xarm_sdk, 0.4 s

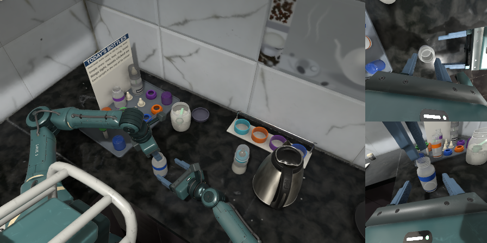R 433 176 81, 0 97 -26, 100 0 0, 80. L 430 236 138, 24 -9 -97, -35 -94 0, 44. Base. Camera 88 -248 998, 45 45 -77, 69 -72 -2
right.set_servo_cartesian([433.5, 176.2, 80.7, -179.7, -74.9, 90.0])
right.set_gripper_position(616)
left.set_servo_cartesian([429.7, 235.9, 138.4, 179.8, -15.1, -20.2])
left.set_gripper_position(343)
base.move(0.0, 0.0, 0.0)

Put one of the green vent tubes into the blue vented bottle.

right.set_servo_cartesian([435.0, 223.4, 72.0, -179.8, -74.8, 90.1])
left.set_servo_cartesian([418.0, 315.1, 147.1, 177.3, -10.7, -8.1])
left.set_gripper_position(248)
base.move(-0.1, 0.0, 0.0)
